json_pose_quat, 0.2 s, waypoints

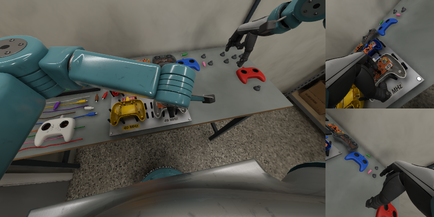R 531 -359 141, 0 0 -100, 100 0 0, 56, tips 15 -1 124, 15 95 126, 6 44 74. L 408 -76 39, -12 -1 -99, -99 -1 12, 27, tips 16 -17 107, 17 -75 105, 6 -43 74. Base. Camera 197 -12 401, 50 -10 -86, -19 -98 0
{"right": {"position": [0.531, -0.359, 0.141], "rotation": [0.000, 0.707, 0.707, 0.001], "gripper": 0.056, "thumb": [0.015, -0.001, 0.124], "index": [0.015, 0.095, 0.126], "middle": [0.006, 0.044, 0.074]}, "left": {"position": [0.408, -0.076, 0.039], "rotation": [0.045, 0.709, -0.703, -0.039], "gripper": 0.027, "thumb": [0.016, -0.017, 0.107], "index": [0.017, -0.075, 0.105], "middle": [0.006, -0.043, 0.074]}, "base": [0.000, 0.000, 0.000]}

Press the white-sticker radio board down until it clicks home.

{"right": {"position": [0.531, -0.360, 0.141], "thumb": [0.015, -0.002, 0.124]}, "left": {"position": [0.405, -0.076, 0.032], "rotation": [0.051, 0.707, -0.704, -0.048], "gripper": 0.028, "thumb": [0.016, -0.017, 0.106], "index": [0.016, -0.078, 0.108]}}
